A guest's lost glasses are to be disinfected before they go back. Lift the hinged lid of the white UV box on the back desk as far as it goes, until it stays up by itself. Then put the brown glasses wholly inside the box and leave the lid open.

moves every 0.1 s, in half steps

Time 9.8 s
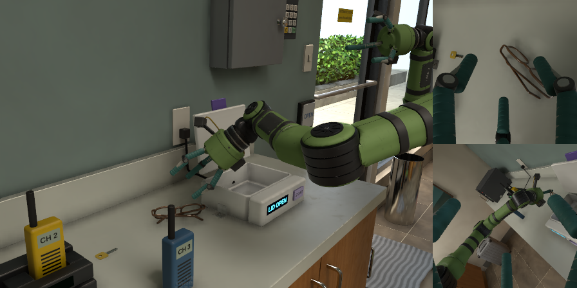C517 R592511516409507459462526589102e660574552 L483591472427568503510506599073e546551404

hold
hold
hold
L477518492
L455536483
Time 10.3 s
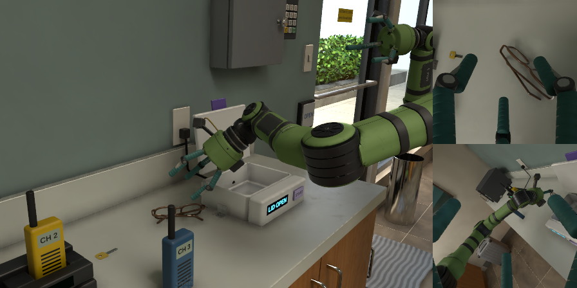C517 R593511516409507459462526589102e660574552 L481592472427569503510506599073e546551404

L443556480
L446564487
L460562497
L471556504
L482544506
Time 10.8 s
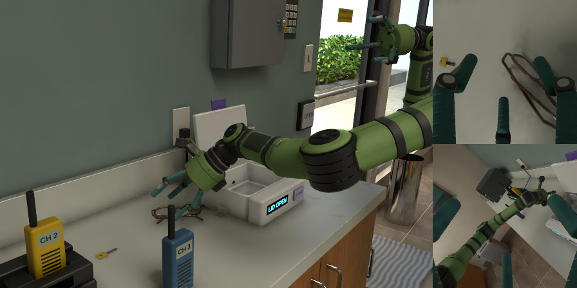C517 R593511516409507459462526589102e660574552 L471604470427569503510506599073e547555407

L489536508
L494522505
hold
hold
hold
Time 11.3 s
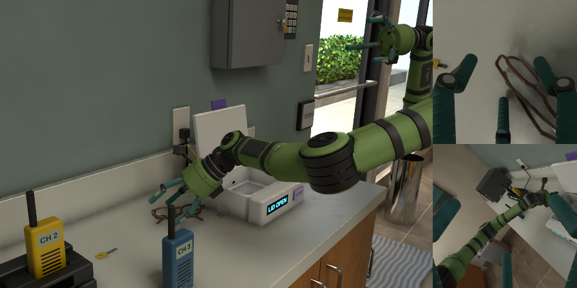C517 R593511516409507459462526589102e660574552 L470608471427569503510506599073e547557410

L500502500500500500469
hold
L500504500
hold
hold
L500502500500500500494
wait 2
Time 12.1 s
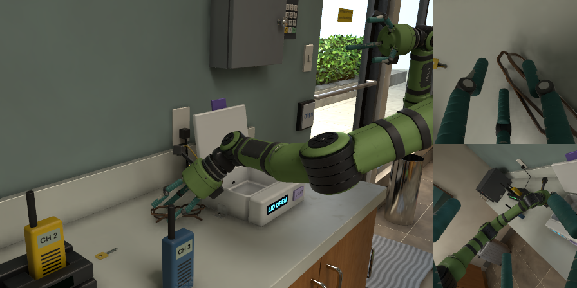C517 R593511516409507459462526589102e660574552 L470608471427568503510506599047e547557410

L505484496
L512462496498498501500
L522432496500494500500e490470480
L536412498500490500500
L554402503500484500500
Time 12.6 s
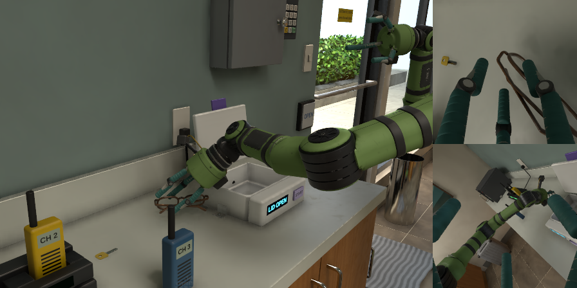C517 R592511516409507459462526589102e660574552 L473600470427568501507506600047e546553407

L573402511500480500500
L587410524500476500500
L598422535499474498500e486472545
L604438548499474498500e483462565
L607452558497474500500e482448580
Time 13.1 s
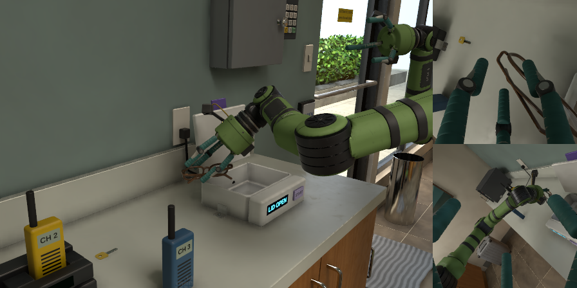C517 R593511516409507459462526589102e660574552 L491582475428569490492506600047e544548412

L604468568498476501500e487446594
L601480577498476501500e495448612
L588494587500476500500e506452624
L573506593500476500500e517454629
L548514589500482500500e524462618
